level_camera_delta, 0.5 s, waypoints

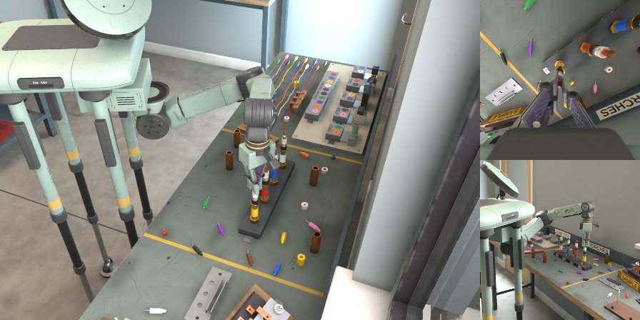R 45 832 882, 0 100 0, 83 0 55, 6. Base. Camera 1854, 0 64 77, 100 0 0

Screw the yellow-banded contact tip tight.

R500500498500637500498 B500500500
